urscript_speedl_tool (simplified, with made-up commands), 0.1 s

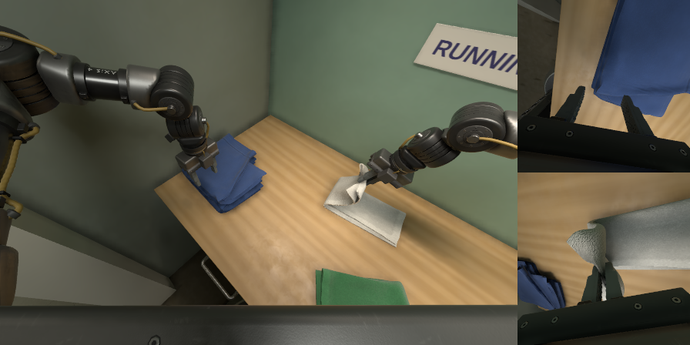R 349 505 366, -29 93 21, 76 36 -54, 8. L -172 484 373, 0 100 0, 65 0 76, 60. Base. Head 0 52. Camera 1495, 0 78 62, 100 0 0

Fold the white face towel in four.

right: speedl(in_tool([-0.001, 0.121, 0.004, 0.31, -0.01, 0.02]), a=5)
right: rq_move(244)
left: speedl(in_tool([0.000, 0.000, 0.000, 0.00, 0.00, 0.00]), a=5)
left: rq_move(117)
set_base([0.000, 0.000, 0.00])
set_head([0.00, 0.00])
